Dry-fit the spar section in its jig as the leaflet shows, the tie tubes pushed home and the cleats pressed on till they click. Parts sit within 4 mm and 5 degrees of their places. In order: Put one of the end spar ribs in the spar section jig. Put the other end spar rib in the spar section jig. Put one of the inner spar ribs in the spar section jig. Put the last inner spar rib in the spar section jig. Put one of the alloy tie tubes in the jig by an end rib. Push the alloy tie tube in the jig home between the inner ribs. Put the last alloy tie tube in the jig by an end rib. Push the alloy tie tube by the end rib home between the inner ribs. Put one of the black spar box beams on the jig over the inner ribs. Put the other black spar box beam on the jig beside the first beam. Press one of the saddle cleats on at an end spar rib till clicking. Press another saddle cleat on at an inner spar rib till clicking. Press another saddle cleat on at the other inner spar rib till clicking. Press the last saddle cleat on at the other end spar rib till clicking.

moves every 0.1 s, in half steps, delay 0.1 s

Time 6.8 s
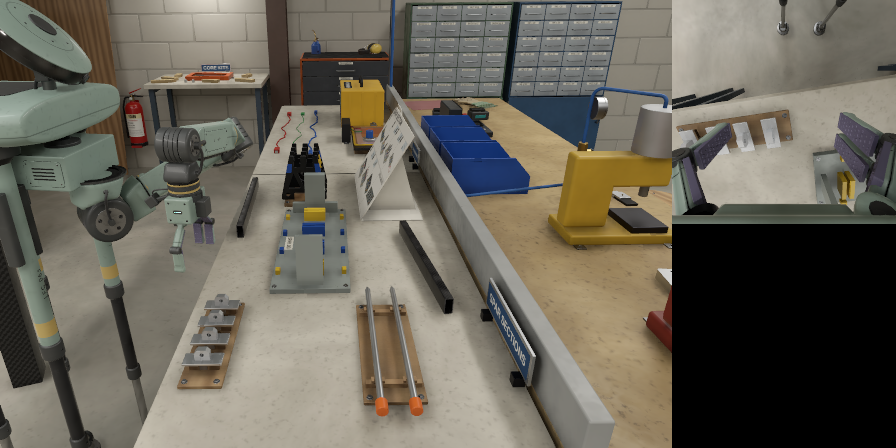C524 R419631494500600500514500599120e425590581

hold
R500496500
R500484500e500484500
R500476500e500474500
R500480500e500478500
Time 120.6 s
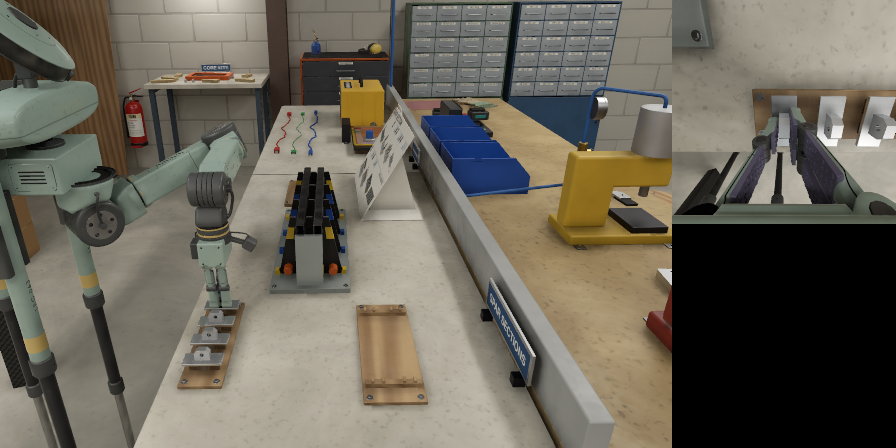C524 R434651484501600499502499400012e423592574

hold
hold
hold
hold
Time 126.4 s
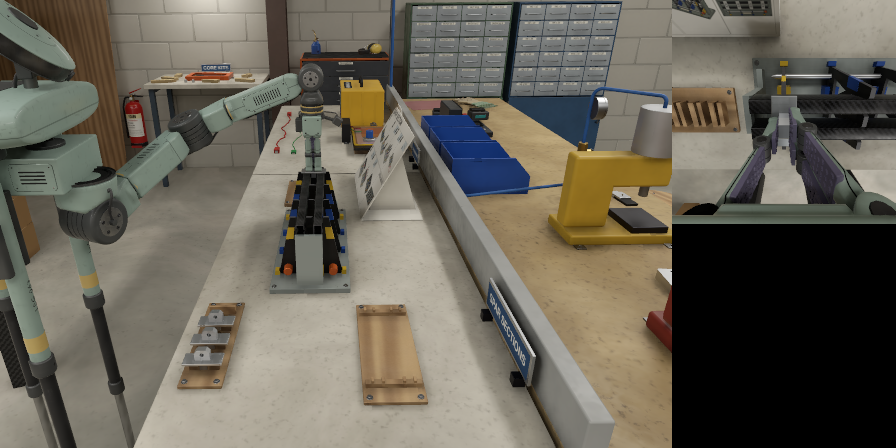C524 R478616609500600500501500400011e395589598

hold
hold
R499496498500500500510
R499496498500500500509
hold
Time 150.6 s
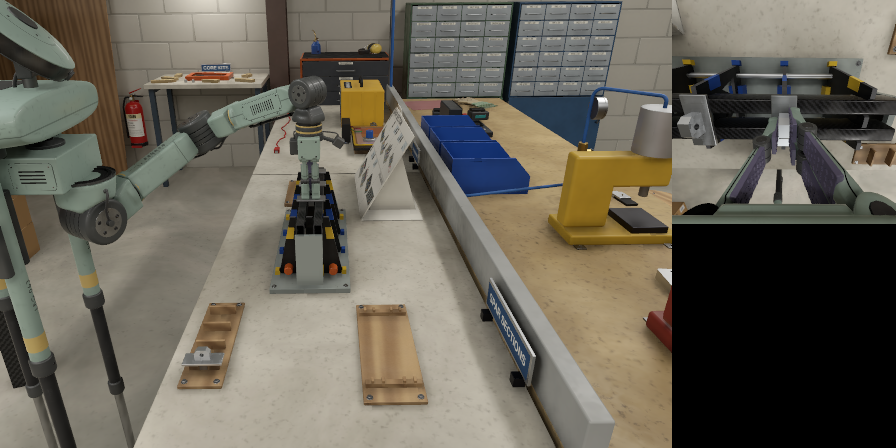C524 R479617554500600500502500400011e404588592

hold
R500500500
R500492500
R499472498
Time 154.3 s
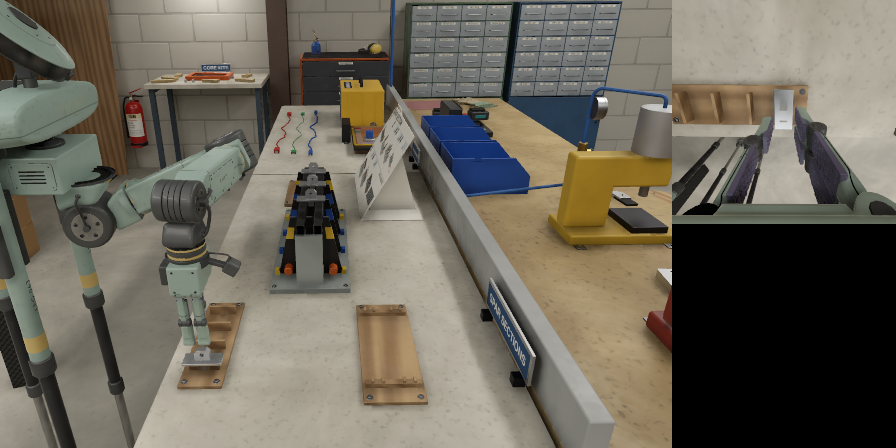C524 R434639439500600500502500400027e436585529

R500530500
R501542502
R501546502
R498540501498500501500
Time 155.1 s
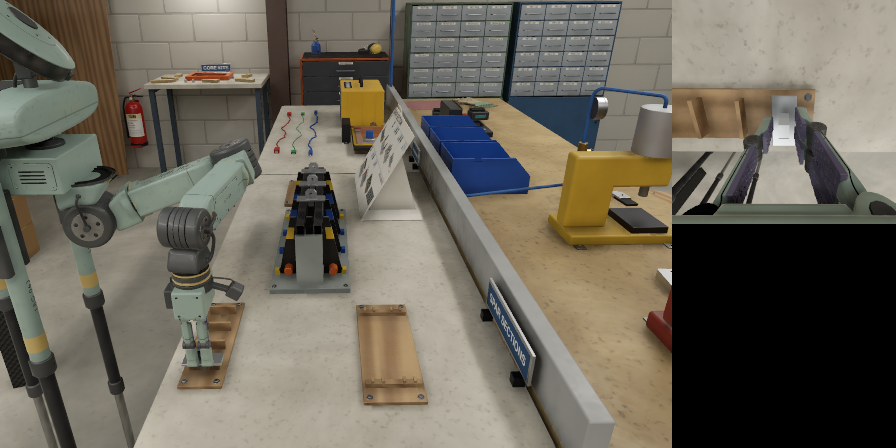C524 R434650440500600500502500400027e438590530

R500502500500500500490
R500502500500500500490
R500502500500500500490
R500502500500500500479
hold
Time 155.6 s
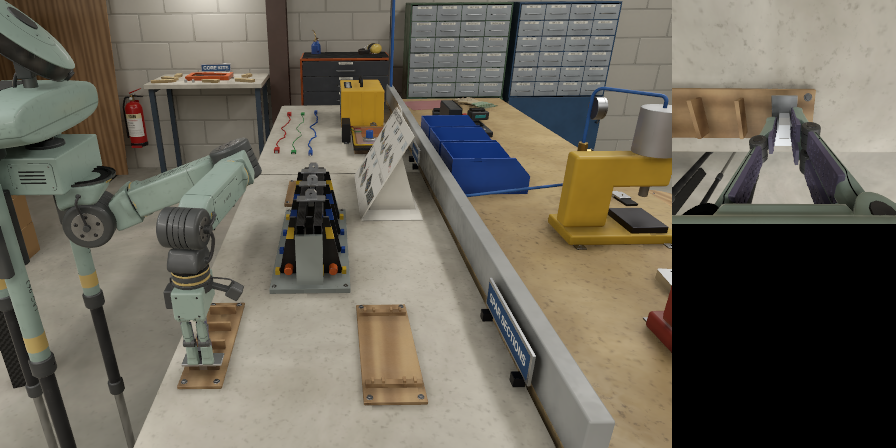C524 R434651440500600500502500400016e438590530

hold
hold
hold
hold
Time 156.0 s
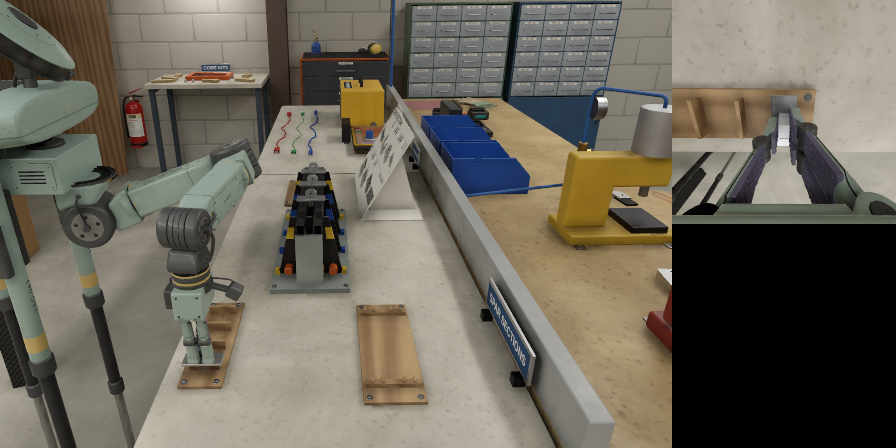C524 R434651440500600500502500400011e438590530

hold
hold
hold
R500480500
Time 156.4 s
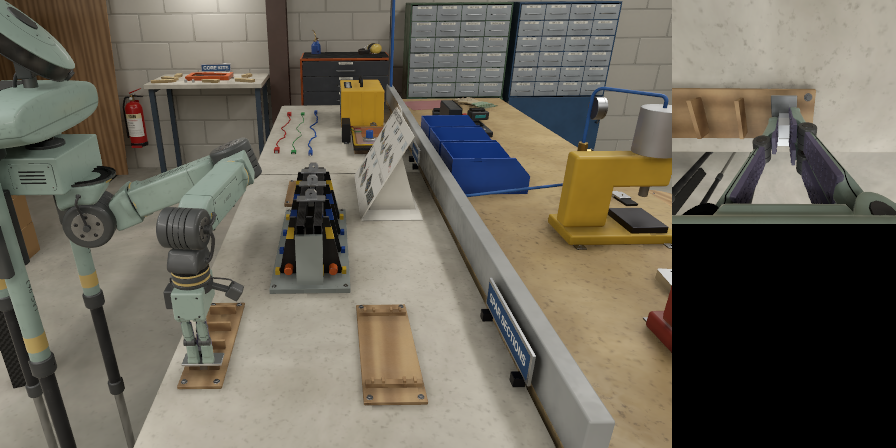C524 R434651440500600500502500400011e438590530

R502462503
R510452520
R520454540e493490538
R532456564
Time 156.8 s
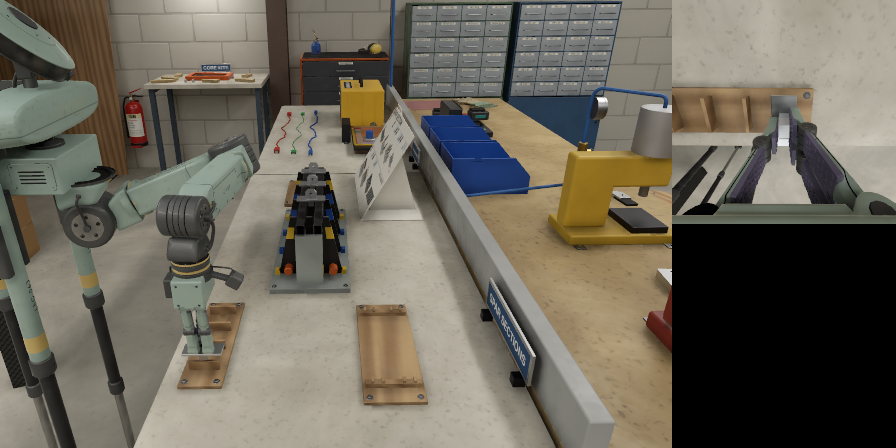C524 R435644441500600500502500400011e437588532

R542456581
R546456590
R547454592
R546454590
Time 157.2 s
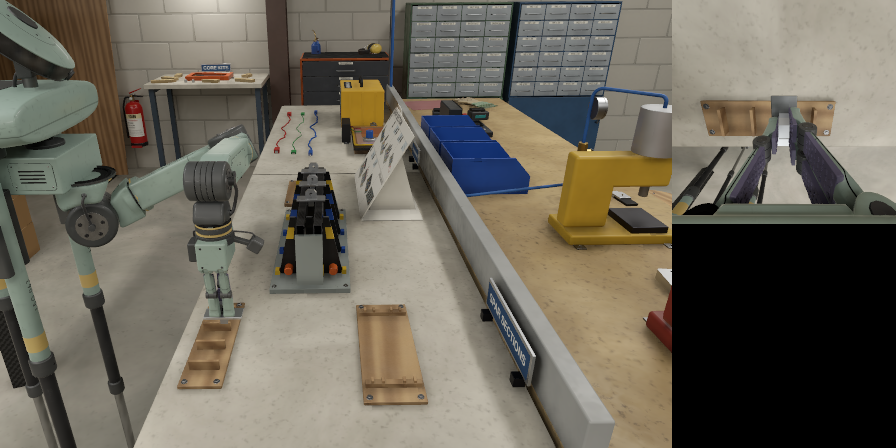C524 R443635457500600499502499400011e434586547

R547454592
R547456592
R548456589e475504551
R548456589
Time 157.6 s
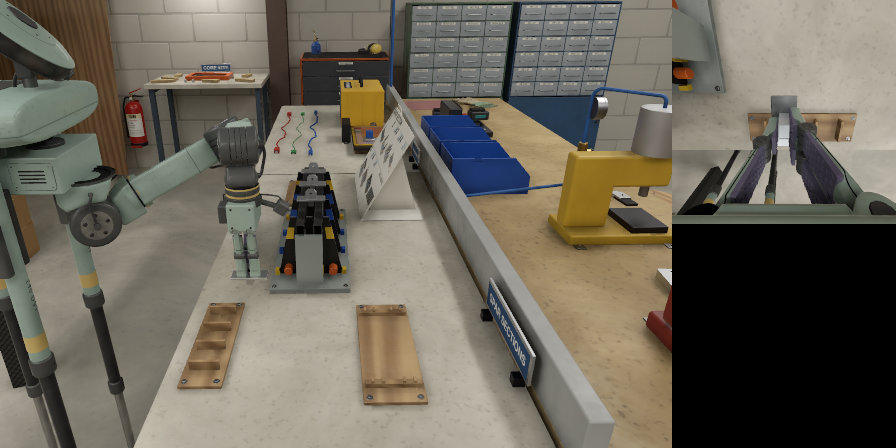C524 R453625476500600499502499400011e428585561

R546456590
R545454588
R545456588
R549464593
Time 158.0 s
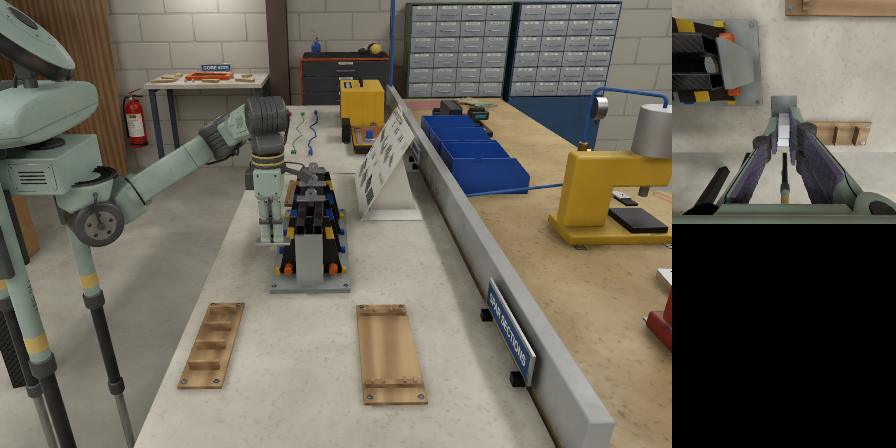C524 R463615496500600499502499400011e422585570

R550476595
R550486595
R544496587e475490523
R535504568e477486517
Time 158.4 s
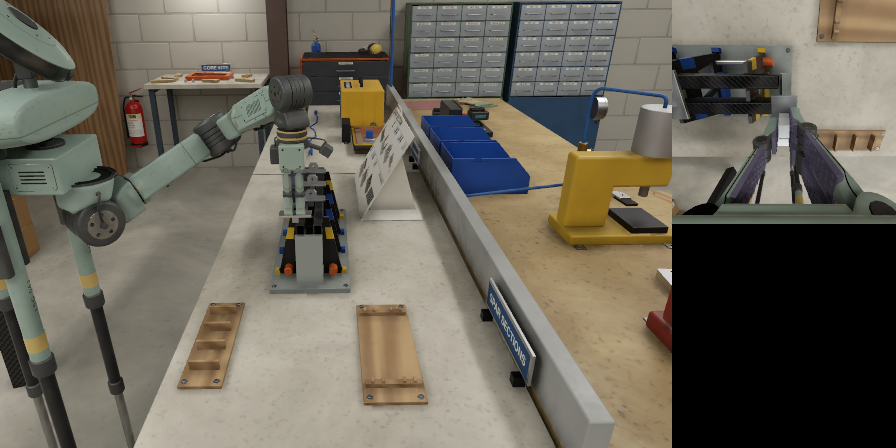C524 R473610515500600499502499400011e418585577

R522506541e487492509
R513506521e496500505
R506502508
hold
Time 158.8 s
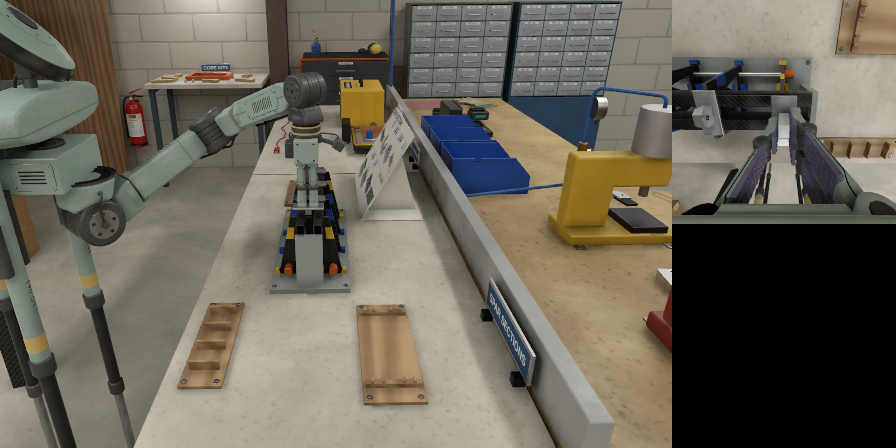C524 R479610526500600500502500400011e415584579

R500500500
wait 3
R499510498
R499520498
R500526500501500502500
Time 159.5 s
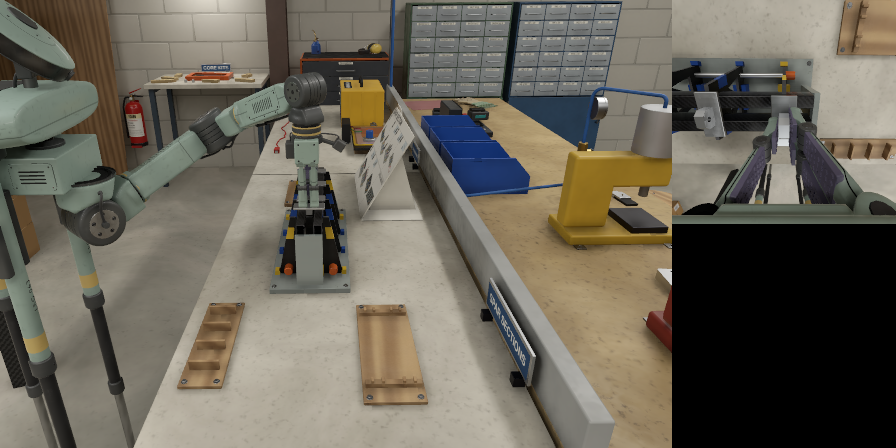C524 R479612526500600500502500400011e415585580

R498526501
R500528500
R500528500
R500530500
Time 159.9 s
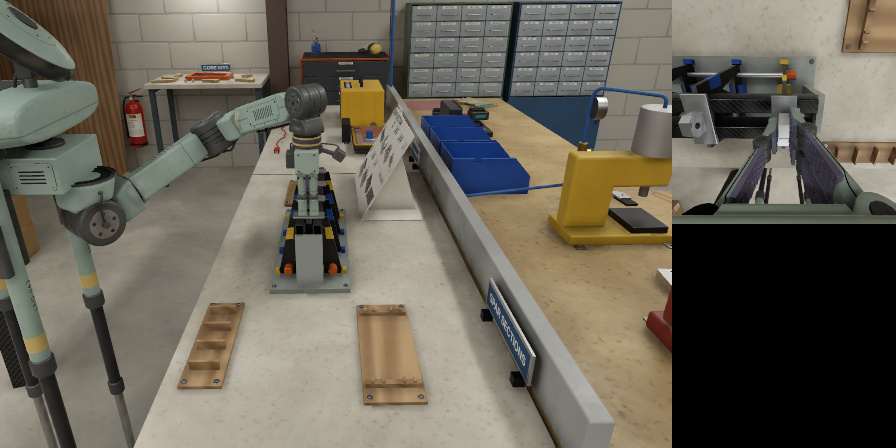C524 R479617526500600500502500400011e415587581

R501538502
R501540502
hold
R501530502500500503500
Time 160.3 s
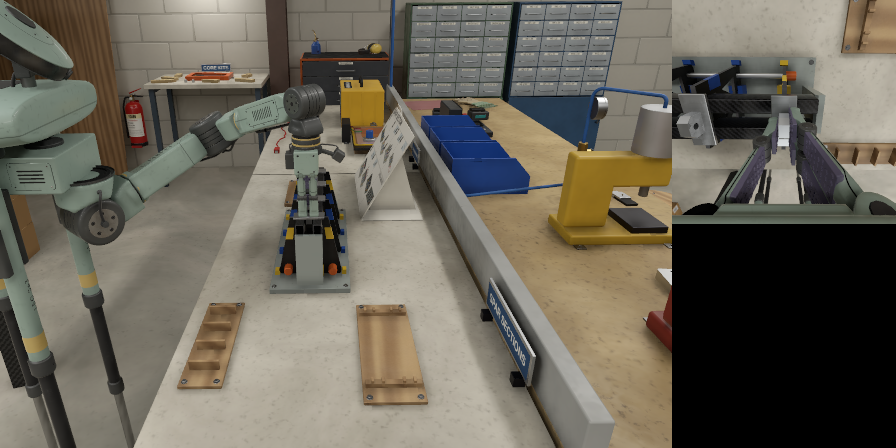C524 R479617526500600500502500400011e415587581

R501518502
R501506502
R500498500
R500496500
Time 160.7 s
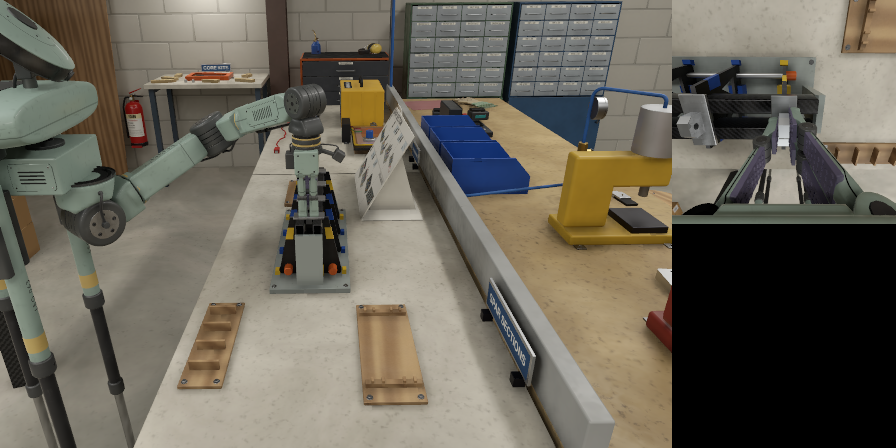C524 R479617526500600500502500400011e414587581

hold
hold
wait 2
R500496500498500501510
R500496500498500501509
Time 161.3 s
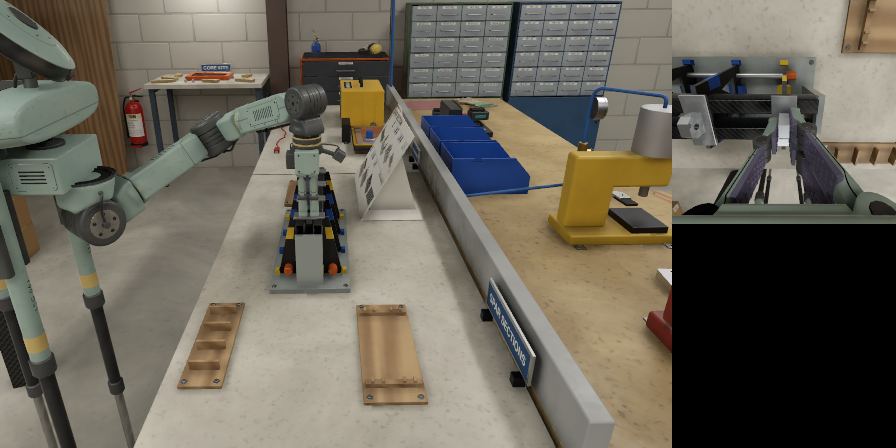C524 R479617526500600500502500400011e414586581

hold
hold
R500492500501500502540
R498472501500500500540
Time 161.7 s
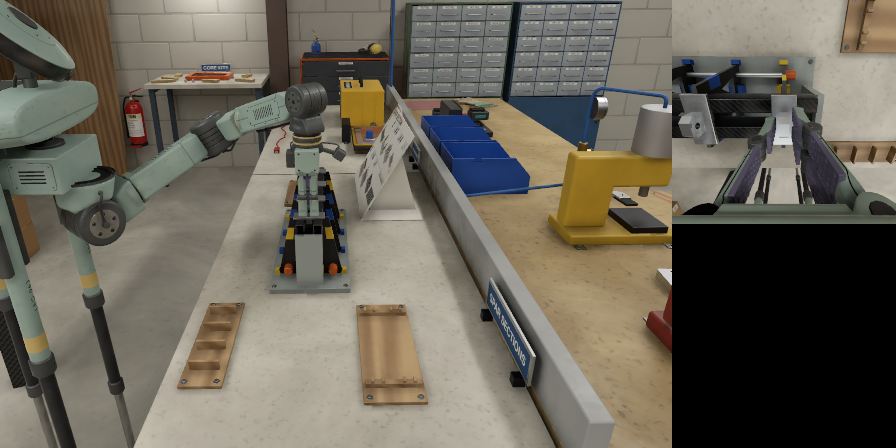C524 R479616526499600499502499400020e415586581

R484458499500500500540
R464456499500500500540
R440464499502500499538
R414478501
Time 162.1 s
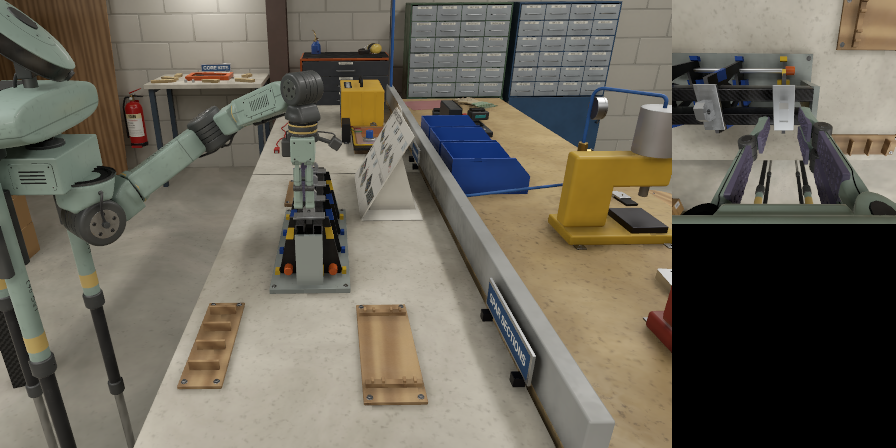C524 R476608526499600500502500400040e413583580

R397486499
R397488499
R412490498e459502532
R436494500e472504523
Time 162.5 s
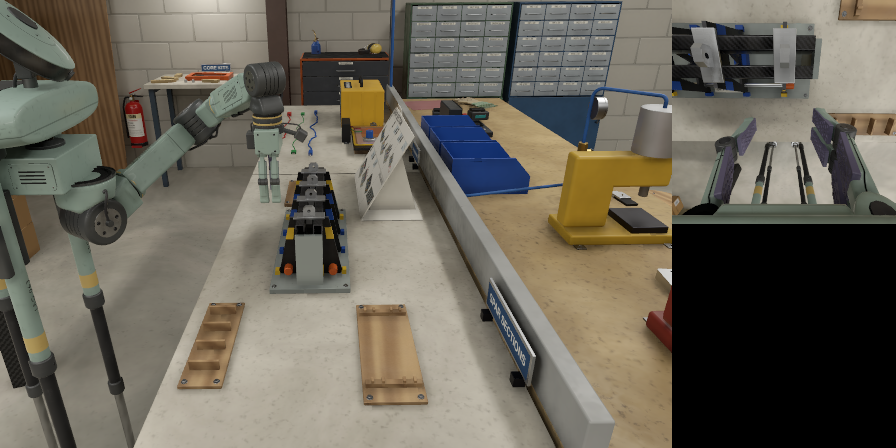C524 R456605526501600500502500400070e402580588

R463498500
R483498500
R497500500
hold
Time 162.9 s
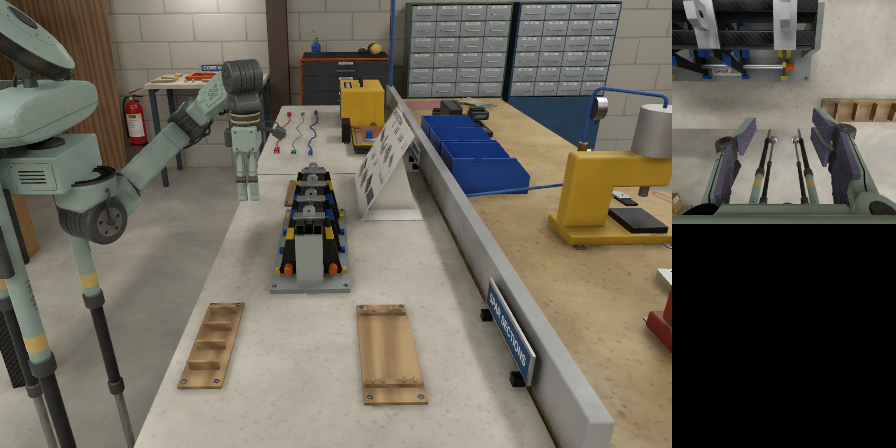C524 R447603526500600500502500400070e397580592

hold
hold
hold
hold
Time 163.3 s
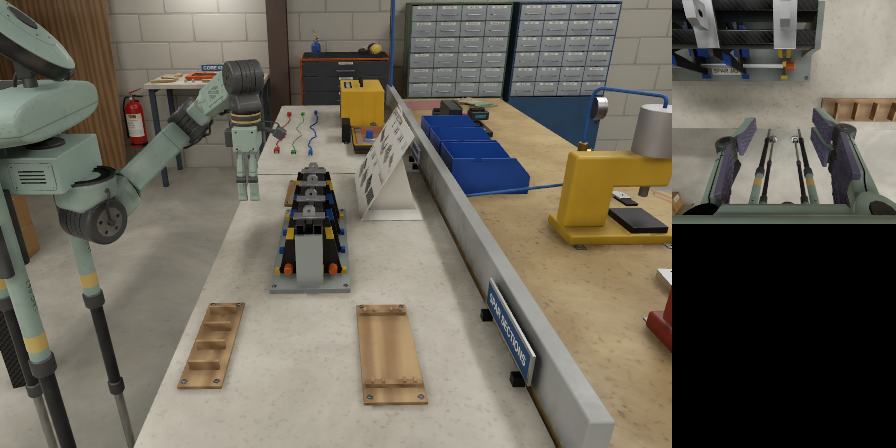C524 R447604526500600500502500400070e398580592

hold
hold
hold
hold
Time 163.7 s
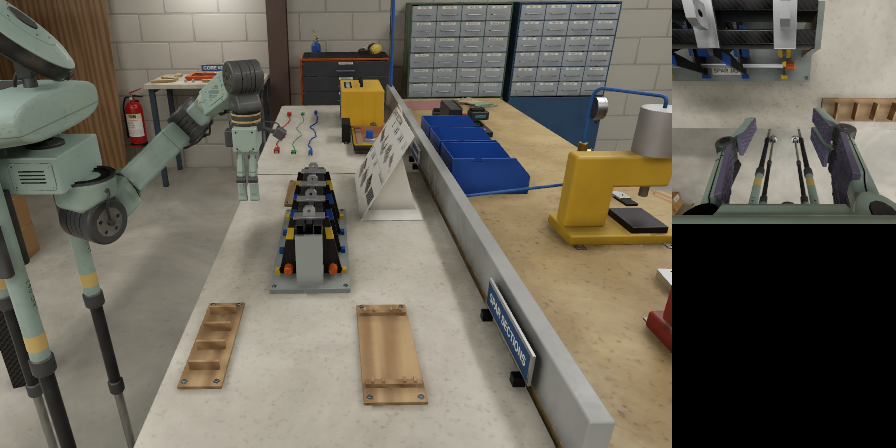C524 R447604526500600500502500400070e398580592

hold
hold
hold
hold
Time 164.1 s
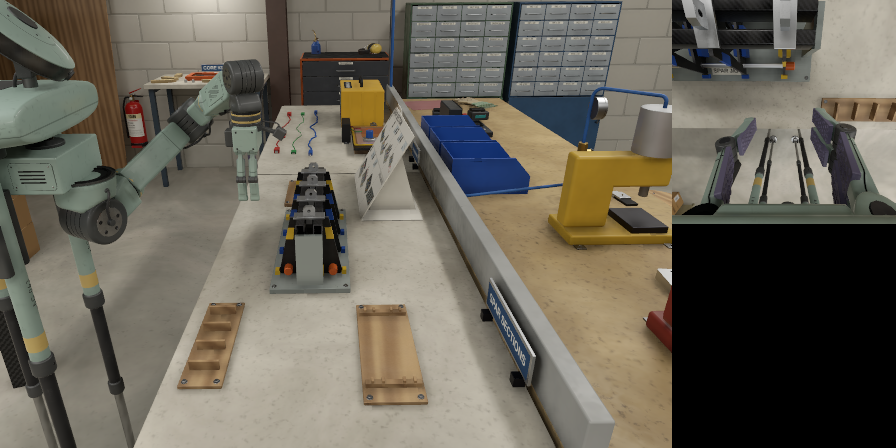C524 R447604526500600500502500400070e398580592

done
